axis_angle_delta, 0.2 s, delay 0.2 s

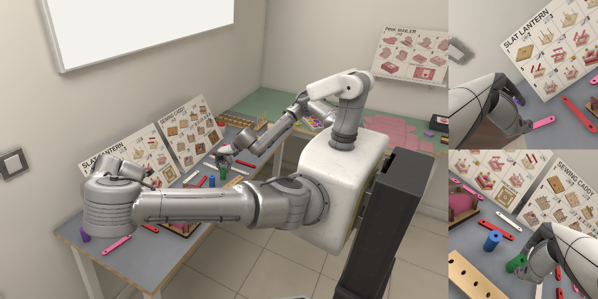R 619 -205 860, 0 0 -100, 99 12 0, 13, tips 15 28 134, 17 68 135, 7 47 79, -11 44 71. L 653 348 972, 1 0 -100, -99 -12 -1, 24, tips 14 -23 134, 17 -78 135, 7 -47 80, -11 -43 72. Base. Camera -120 757 1720, 52 -68 -52, -79 -61 2

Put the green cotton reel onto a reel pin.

right position: 0.0 0.0 1.6; gripper: 0.0; thumb: 0.4 3.5 -1.3; index: 0.6 -3.1 -1.4; middle: 0.0 0.0 -0.6; ring: 0.0 0.0 -0.5
left position: 0.0 0.0 0.0; gripper: 2.4; thumb: -0.1 0.0 0.0; index: 0.0 0.0 0.0; middle: 0.0 0.0 0.0; ring: 0.0 0.0 0.0
base: 0.0 0.0 0.0
